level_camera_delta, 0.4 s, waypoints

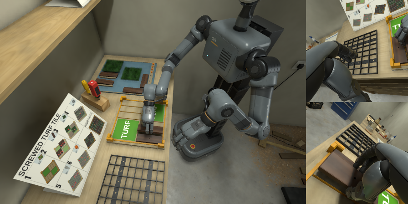R -18 801 463, -3 98 -20, -10 -20 -97, 43, tips 17 17 124, 26 76 124, 6 76 124, -14 42 56. L 149 633 317, 0 100 0, 93 0 38, 96, tips 17 13 122, 29 -106 123, 6 -107 125, -18 -107 121. Base. Camera 1726, 0 77 63, 100 0 0

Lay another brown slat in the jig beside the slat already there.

R499515501500500500486t501513498i499494499m500494498r500499501 L500500500 B500500500
